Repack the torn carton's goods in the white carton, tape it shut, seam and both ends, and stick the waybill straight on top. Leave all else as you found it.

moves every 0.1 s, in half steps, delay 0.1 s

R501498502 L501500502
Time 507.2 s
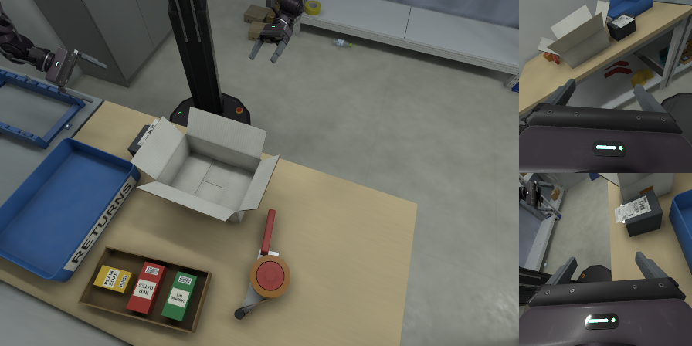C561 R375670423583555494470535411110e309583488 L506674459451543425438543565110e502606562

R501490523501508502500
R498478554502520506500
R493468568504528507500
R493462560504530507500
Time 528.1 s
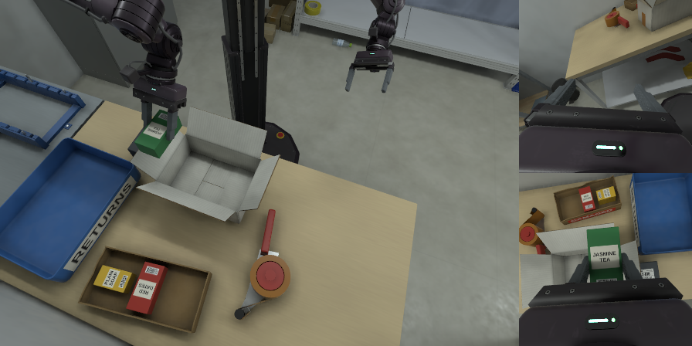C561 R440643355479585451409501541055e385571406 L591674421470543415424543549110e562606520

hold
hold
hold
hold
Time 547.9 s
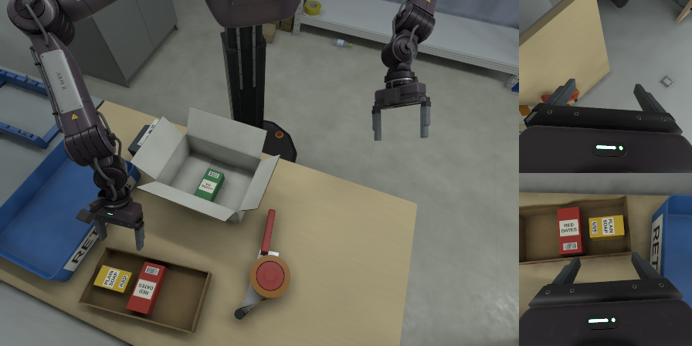C561 R414689298487585449403500523096e390595393 L597651357506554416555428457110e629592482

L518500522502518467500
L518500522502518467500
L518500522505518468500
L517498520505518468500
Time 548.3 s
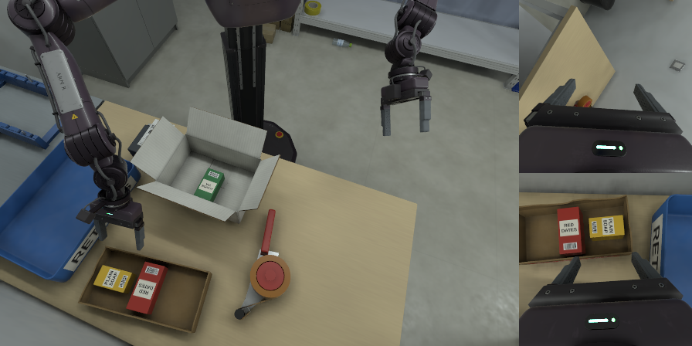C561 R414689298487585449403500523096e390595393 L602651362508554416525418449110e629585486

L515498521503518469500
L515500521503518469500
L514500520505518468500
L512500518505518468500
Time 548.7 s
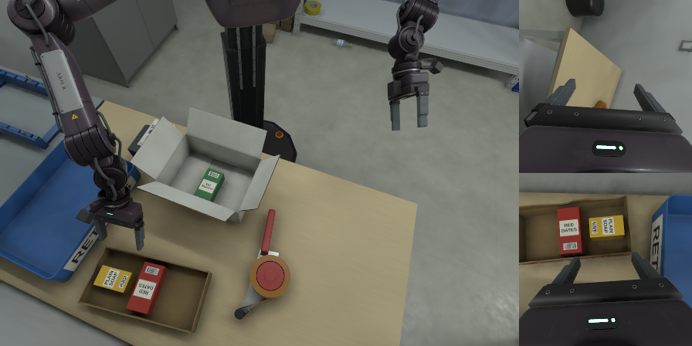C561 R414689298487585449403500523096e390595393 L605651365509555417500417445110e628581488

L512500518503518469500
L512502518503518469500
L510502518505520468500
L510502518505520468500
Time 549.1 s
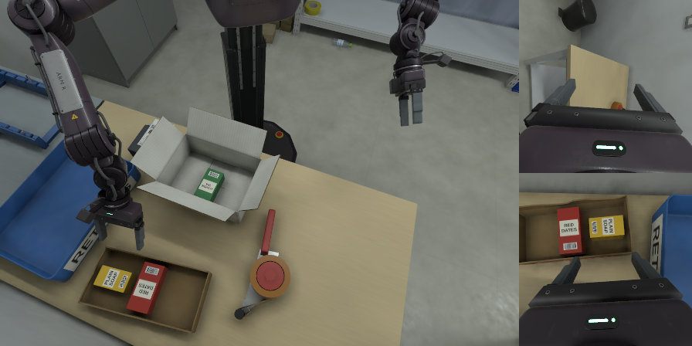C561 R414689298487585449403500523096e390595393 L608651369511555418472422444110e627576489

L510502518503518469500
L508502516503518469500
L507502515505520468500
L506504516506520469500
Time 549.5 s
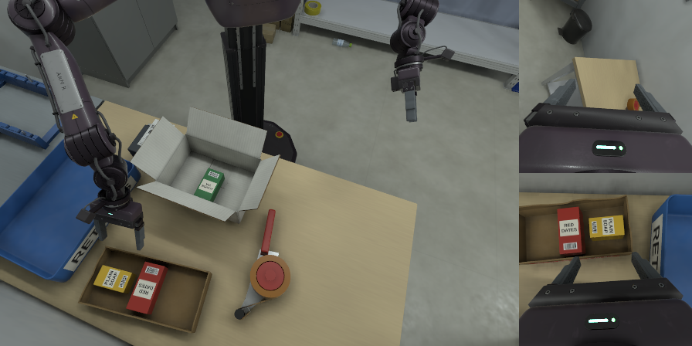C561 R414689298487585449403500523096e390595393 L610652372512556418446435448110e627572490

L506504516504520471500
L506504516504520471500
L506504516506520469500
L504506515506520469500e500498503
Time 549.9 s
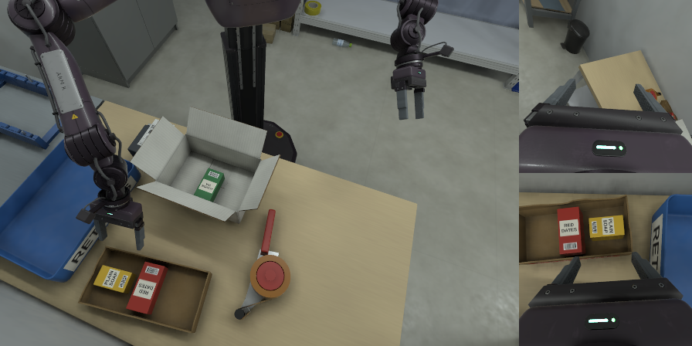C561 R414689298487585449403500523096e390595393 L611653375512556418424452456110e626569491

L504504515504520471500e498500501
L504504515503520469500e500498503
L504506515506520469500
L504504515506520469500
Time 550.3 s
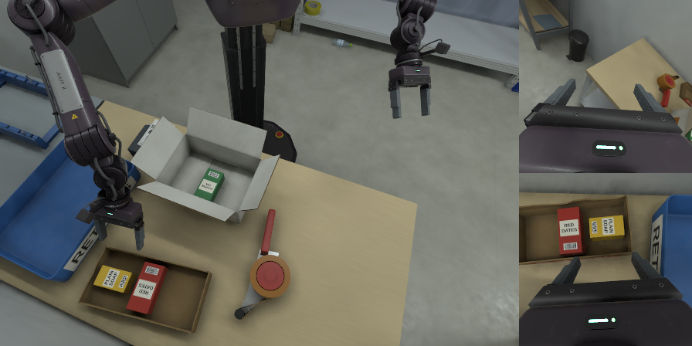C561 R414689298487585449403500523096e390595393 L612654379513557419408477469110e625567492

L504504515506520469500
L503504513504518471500
L502502509503512482500
hold
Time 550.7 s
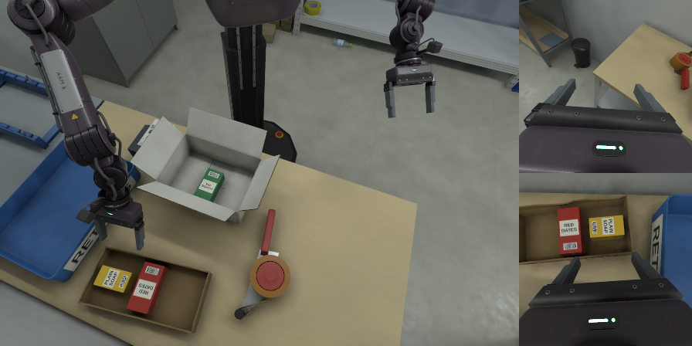C561 R414689298487585449403500523096e390595393 L613655381514557419402498481110e625566491

hold
hold
R497518487
R493540472499498498500
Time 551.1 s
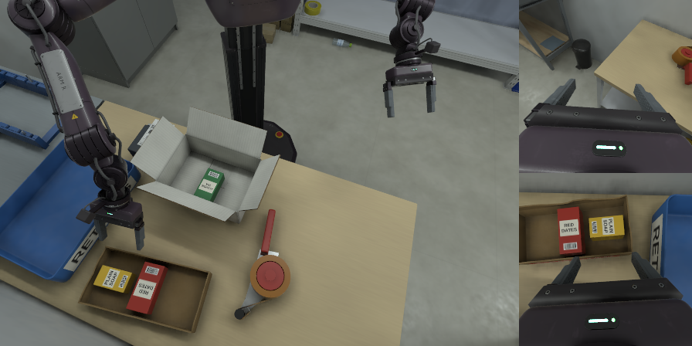C561 R414689297487585448403500523096e390595393 L613656381514557419401500483110e625565491

R491546471
R490542475
R492538478
R495532481
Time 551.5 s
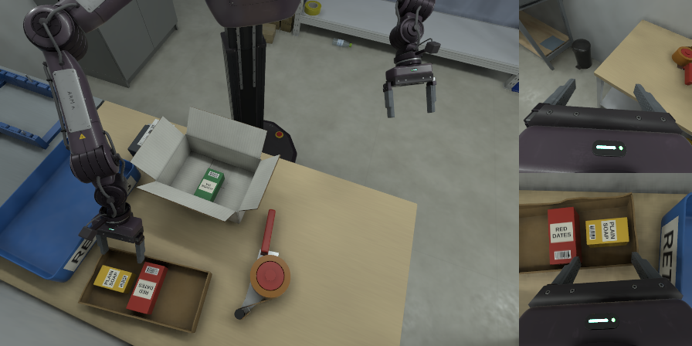C561 R412700291488585448403500522096e396600388 L613656381514558419401500483110e625565491

R495520488
R492510496
R492502499
R492498499500500500500
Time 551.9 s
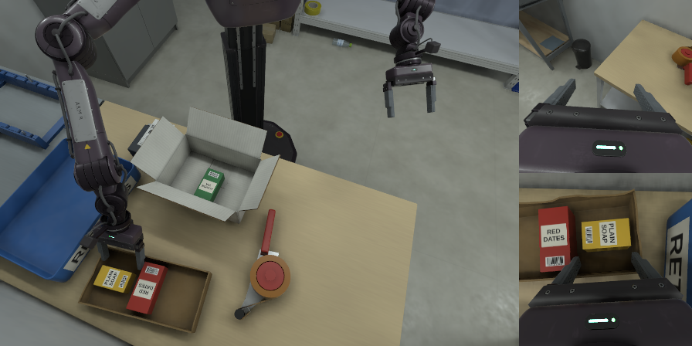C561 R411704288488585448403500522096e400603385 L613656381514558419401500483110e625565491

R492498494
R491498486 L500500503
R491498479
R492498475
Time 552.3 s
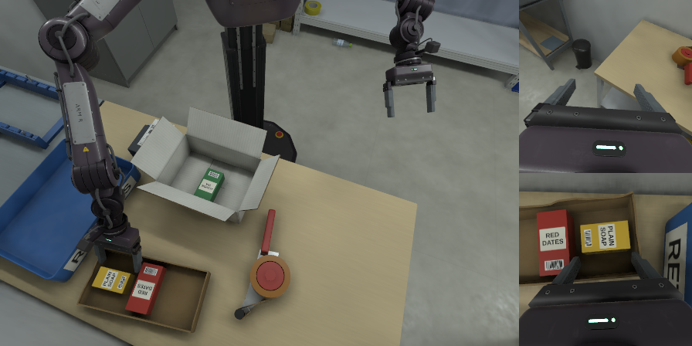C561 R409704286488585448403500522096e402604384 L613656381514558419401500483110e625565491

R496498485
hold
R500496503
hold
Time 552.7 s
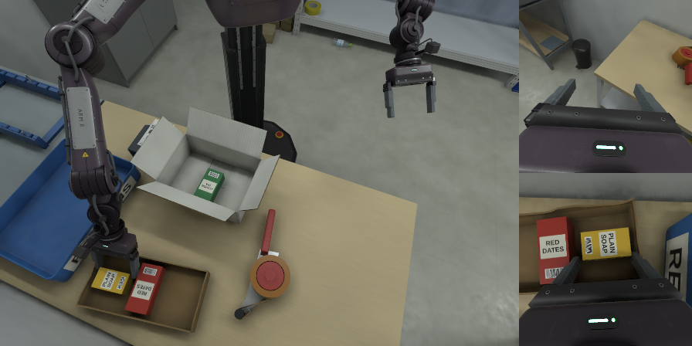C561 R408704283488585448403500522096e405605382 L613656381514558419401500483110e625565491

R500498500
R497500490
R495500481
R494498477
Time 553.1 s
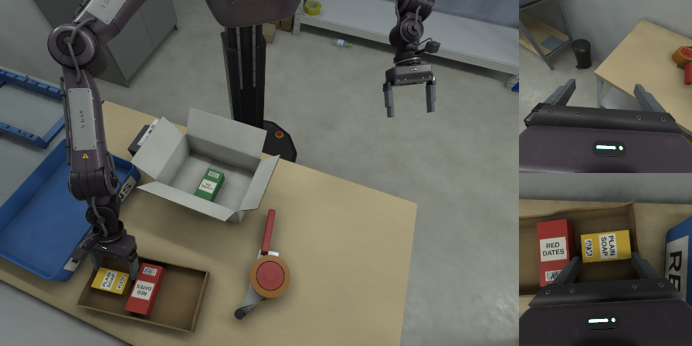C561 R408704281488585448402500522096e407606381 L613656381514558419401500483110e625565491

R495496478
R497496490
hold
R500498503
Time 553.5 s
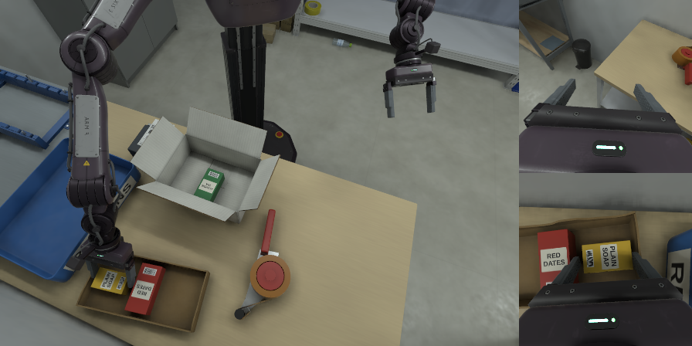C561 R407704277488585448402500522096e412607378 L613656381514558419401500483110e625565491

R500498503500500500460
R500498503500500500460
R500498503500500500460
hold
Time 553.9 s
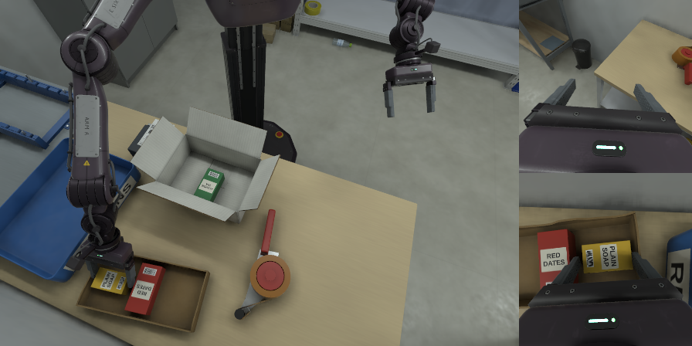C561 R407704277488585448402500522096e413607378 L613656381514558419401500483110e625565491

hold
R500498503500500500460
R500498503500500500490
R500498503500500500490
R500498503500500500490
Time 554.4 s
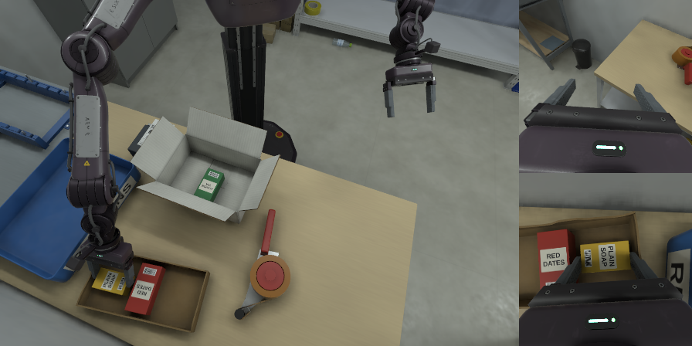C561 R407704277488585449402500522088e413607378 L613656381514558419401500483110e625565491

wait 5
R501466504500498500500
R505432509500496500500
R517416517499488498500
R531416529499478498500
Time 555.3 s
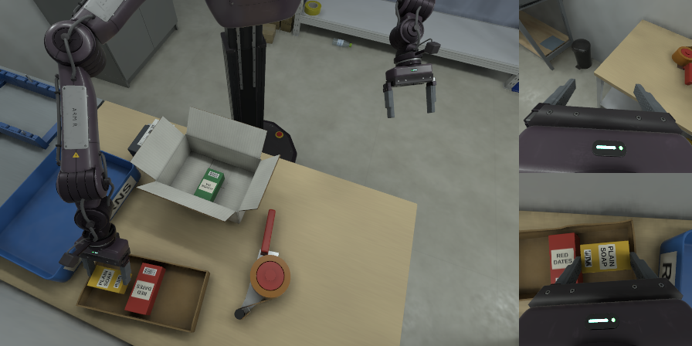C561 R408695277490585448402500520088e407603380 L613656381514558419401500483110e625565491

R542416538500472500500
R548416543500468500500e454452530
R551416543500466500500
R551418543500466500500
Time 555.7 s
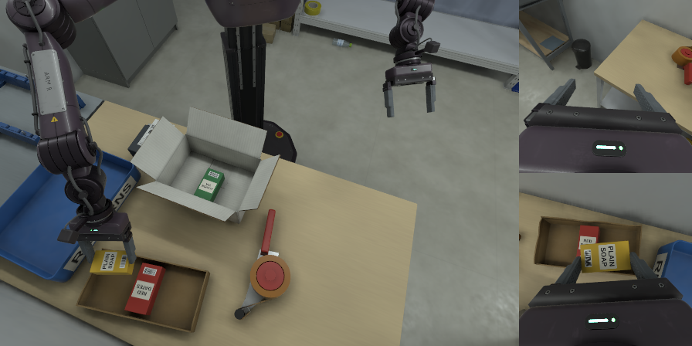C561 R419675287503585447400500494088e392589390 L613656381514557419401500483110e625565491

R551418543500464500500
R551418543502464499500
R554424546502466499500
R558434551500466500500 L500498503
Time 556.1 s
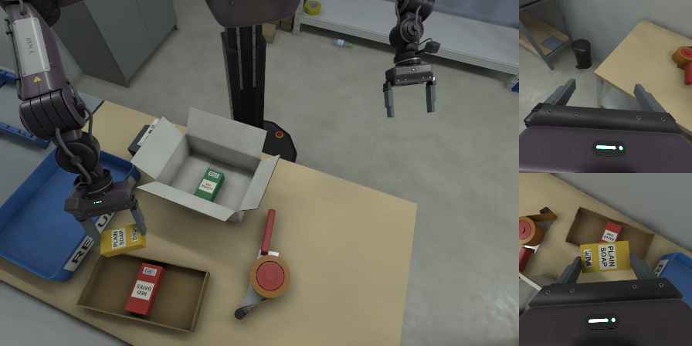C561 R430657296517585450405500468088e385584397 L613656381514557419401500483110e625565491

R564450556500466500500
R569464559500464500500
R573480567500464500500
R576492570502466499500
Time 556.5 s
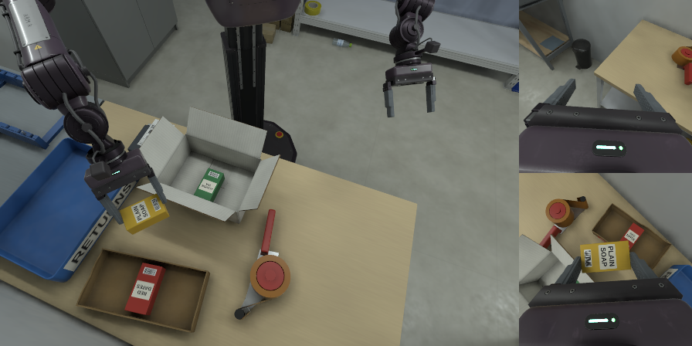C561 R443650308528585455415500447088e383583401 L613656381514558419401500483110e625565491

R577506571502466499500
R577514571500466500500
R574522571500466500500
R573528570502466499500
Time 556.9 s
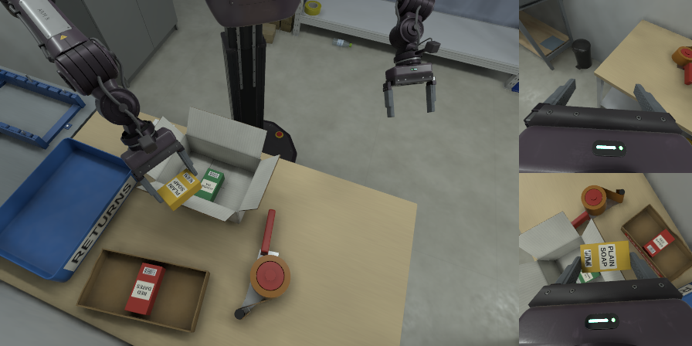C561 R460652323538585464431500427088e382584402 L613656381514558419401500483110e625565491

R571534568500466497500e509504482
R569540568499466498500e513502479
R569540568500466500500
R565536566500468500500
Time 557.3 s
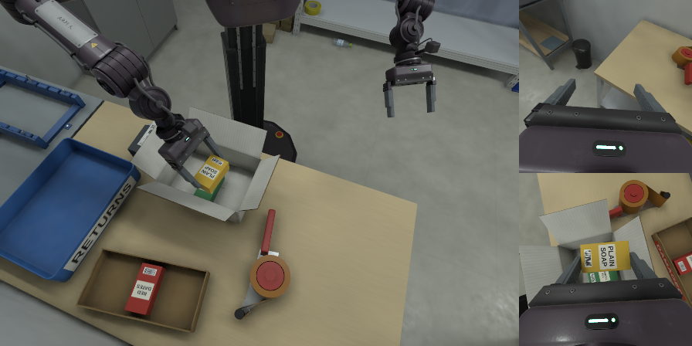C561 R478662340547585477456500410088e385585398 L613656381514557419401500483110e625565491

R539520541500480500500
R510506515
hold
hold
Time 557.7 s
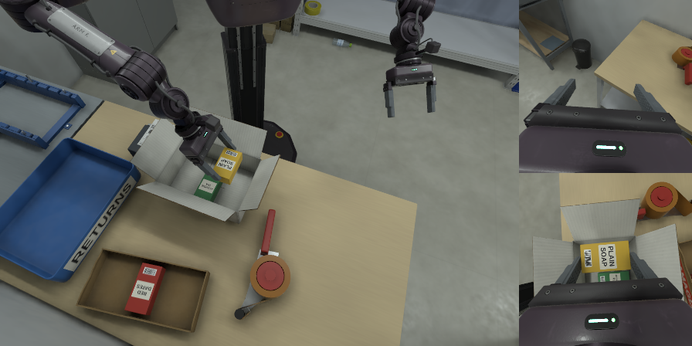C561 R483665345549585481464500407088e387586396 L613656381514558419401500483110e625565491

R498496501
hold
R500520500
R499560498499500498500
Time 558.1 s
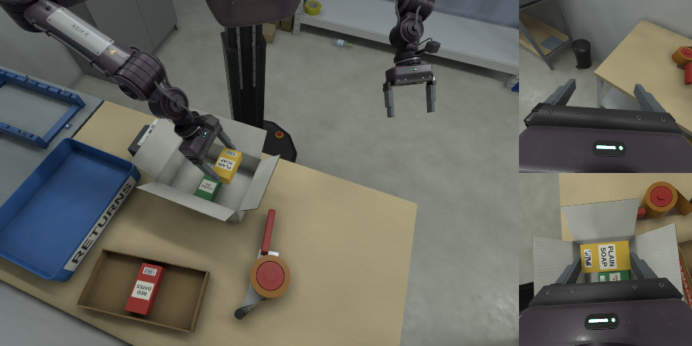C561 R483665345549585481464500407088e387586396 L613656381514558419401500483110e625565491

R497588500
R497592500499502498500
R497584500
R497576503
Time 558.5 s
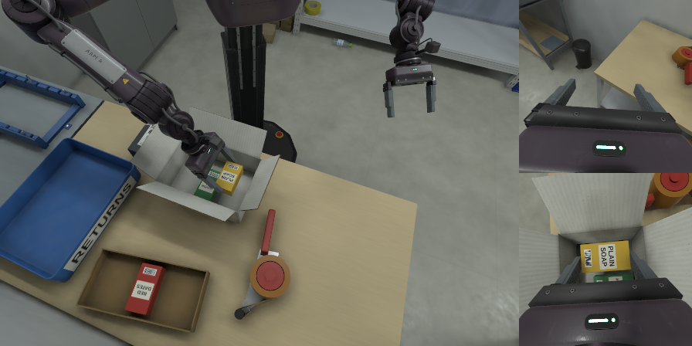C561 R483686344549585481463500407088e390593392 L613656381514558419401500483110e625565491

R498568504e522524482
R498562504e522520482
R498550501
R498536501
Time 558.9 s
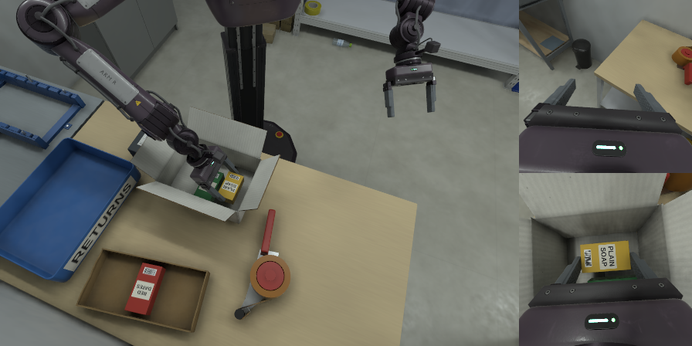C561 R483699344549585481463500407088e393597390 L613656381514558419401500483110e625565491

R498520501
hold
R500500503
hold
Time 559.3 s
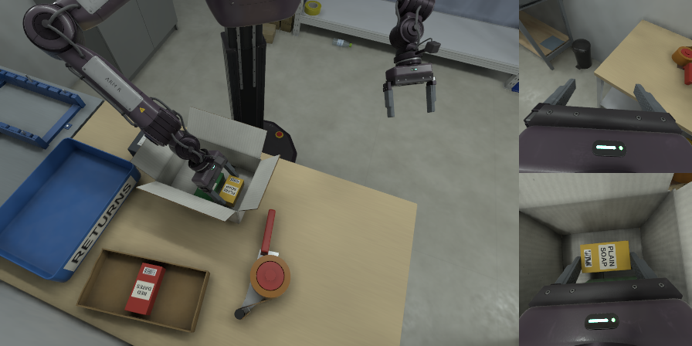C561 R483703344549585480463500407088e395600389 L613656381514558419401500483110e625565491

hold
hold
hold
R497498500
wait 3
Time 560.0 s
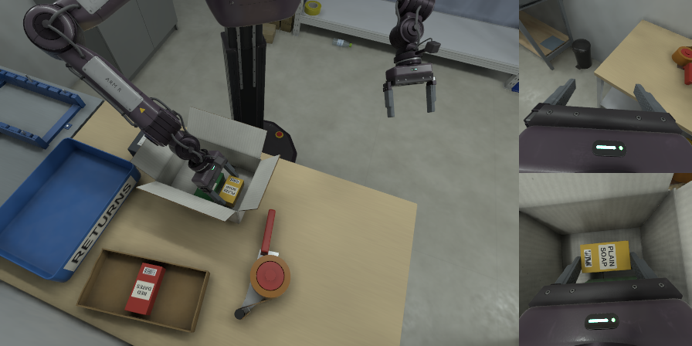C561 R483703344549585480463500407088e395600389 L613656381514558419401500483110e625565491

R498498501500500500510
R498498501500500500504
hold
hold
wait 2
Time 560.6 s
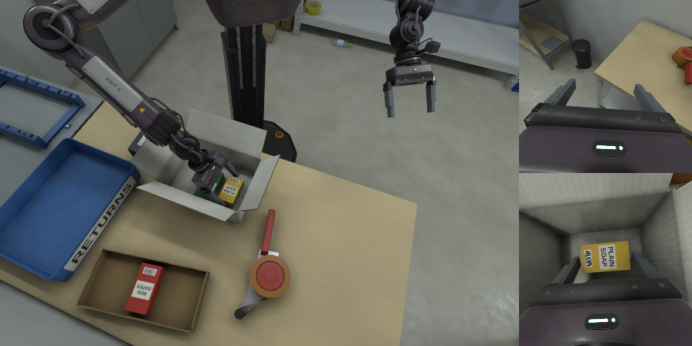C561 R483703344549585481463500407092e395600389 L613656381514557419401500483110e625565491

hold
hold
R497464503500502500500
R497428503500504500500
R498410501500514500500
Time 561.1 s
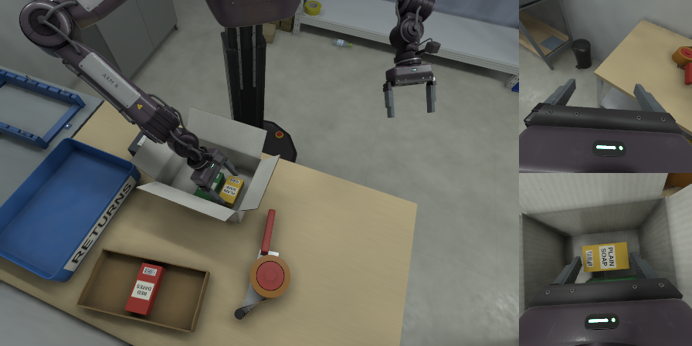C561 R482698344549585480462500407092e394598389 L613656381514558419401500483110e625565491

R499404498500524500478
R497400497500530500500
R495400494500534500500
R489410486500536500500
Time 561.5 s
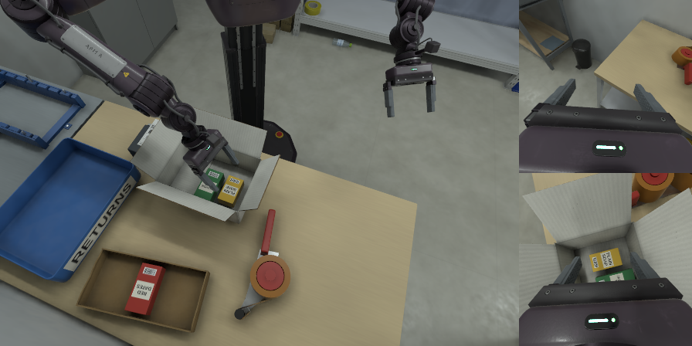C561 R482676343544585471445500416092e388592394 L613656381514557419401500483110e625565491

R481424477500536500500
R470440463500536500500
R459456451500536500500e503480495
R448474437500536500500
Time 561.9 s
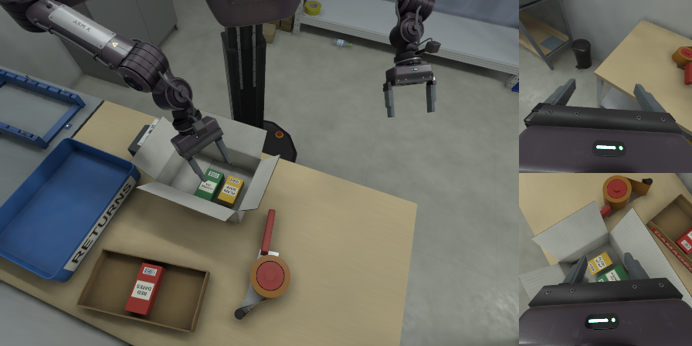C561 R477661336535584459424500435070e386587397 L613656381514557419401500483110e625565491

R441486425500536500500
R434494420500536500500
R433498418500536500500
R433500418500538500500
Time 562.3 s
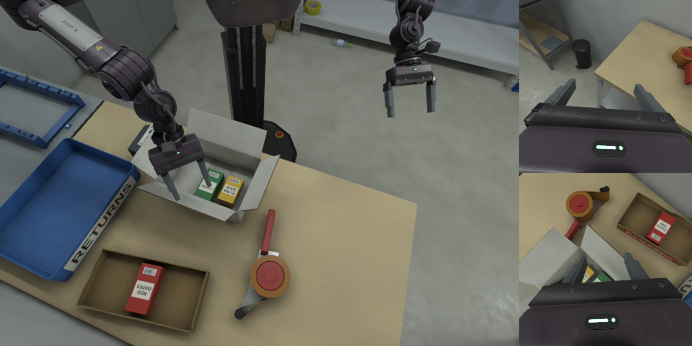C561 R461658317521585451408501462070e388585395 L613656381514557419401500483110e625565491

R431502419498538501500
R432508421498536501500
R432514421500536500500
R434520422500536500500
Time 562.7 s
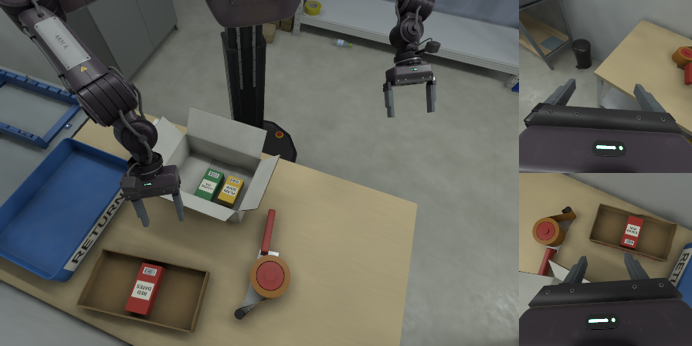C561 R448660301508585447401500486070e391586391 L613656381514557419401500483110e625565492

R435526424498536501500
R435528424498536501500e548506458
R440528430498534501500
R466516458498520501500
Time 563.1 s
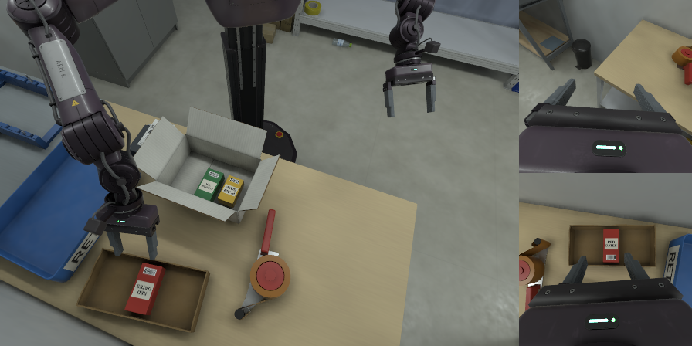C561 R434666283493585448401500514070e399588383 L613656381514558419401500483110e625565492

R490506490
hold
hold
hold
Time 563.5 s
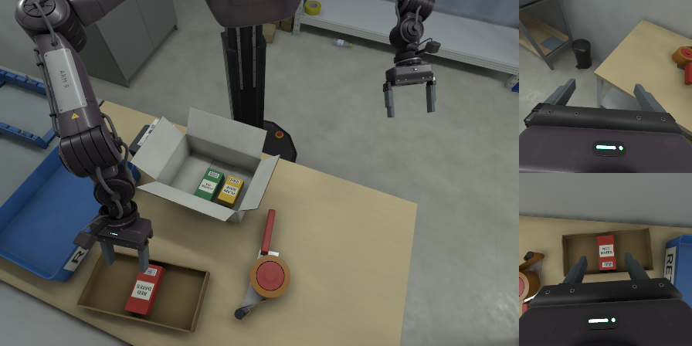C561 R431667280490585448402500519070e403589380 L613655382514557419401500483110e625565492

hold
hold
R501500502
hold
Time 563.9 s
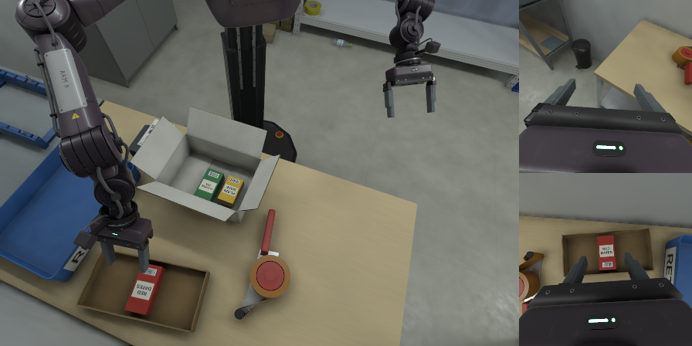C561 R431668279490585448402500519070e403589380 L613656381514558419401500483110e625565491

hold
L500500503
R498506501e506510495 L500508503e502516499
R498522501e506526495 L500522503e502530499
R500536503e505538496 L498536501e503542497
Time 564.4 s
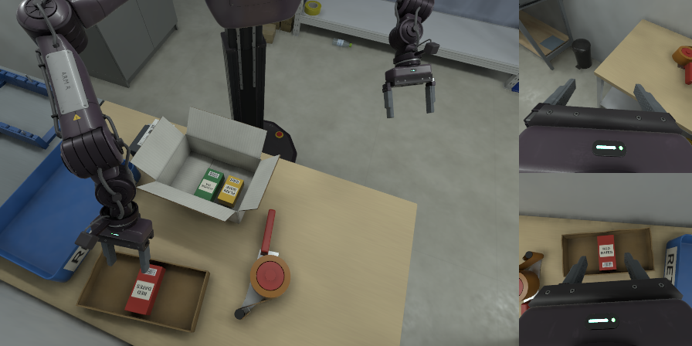C561 R431669279489585448402500519070e404590380 L613657381514557419401500483110e625566492

R500546503e507544496 L498548501e505552496
R501546502e506544495 L500546503e505552496
R500536503e505538496 L500536503e502542499
R500534503e505538496 L500536503e502542499
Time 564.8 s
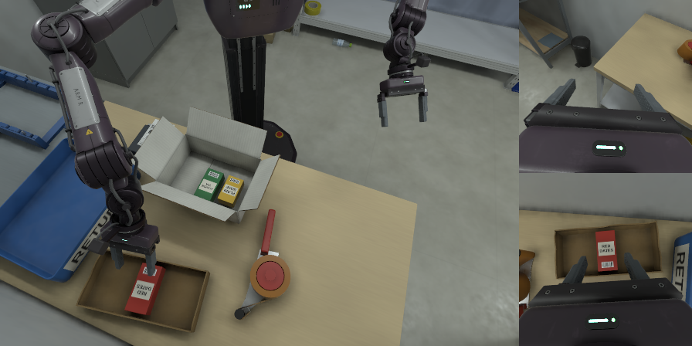C561 R431680279490585448402500519070e404600379 L613668381514557419401500483110e625577491

R497538503e505542496 L498538504e502544499
R498538501e505540496 L498536501e502544499
R500534503e505540496 L498534501e500542500
R500524503e503538497 L500526503e497534503
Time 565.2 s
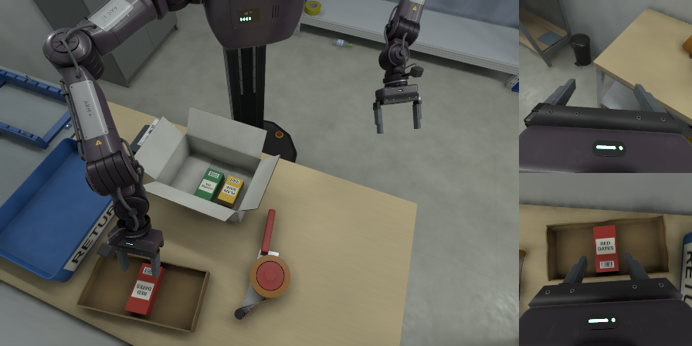C561 R431689279490585448402500519070e404609379 L613677381514558419401500483110e625586491

R498510501 L500510503
hold
hold
L500502503
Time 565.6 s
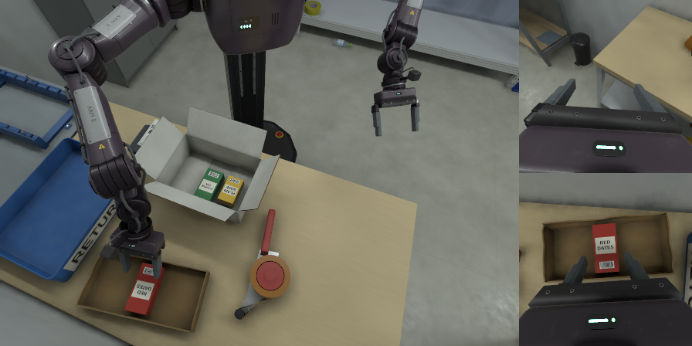C561 R431690279490585448402500519070e404612380 L613678381514557419401500483110e625587492

hold
R500502503
R498518494
R494536484
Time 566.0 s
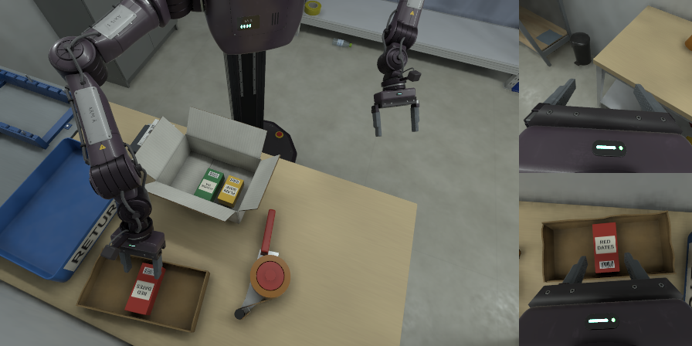C561 R431691279490585448402500519070e404612380 L613678381514557419401500483110e625588491

R495544478
R495542475
R494540477
R493538479
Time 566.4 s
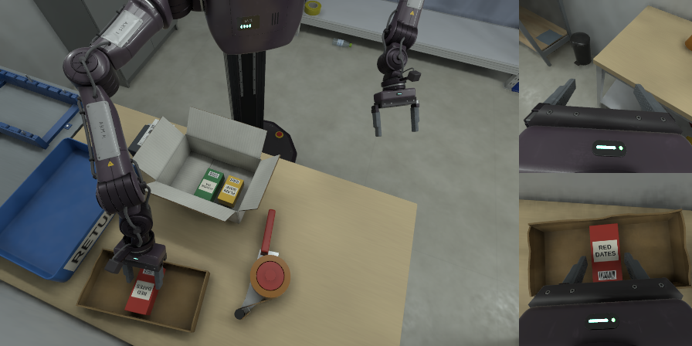C561 R430701273490585448402500519070e410616376 L613678381514558419401500483110e625588491

R497522490
R500504497
hold
R500498503500500500460
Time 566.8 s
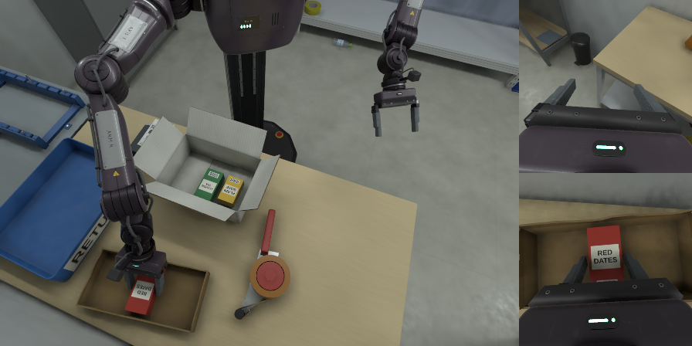C561 R430705271490585448402500519070e415619374 L613678381514558419401500483110e625588492

R500498503500500500460
R500500503500500500460
hold
R500498503500500500490
R500498503500500500490
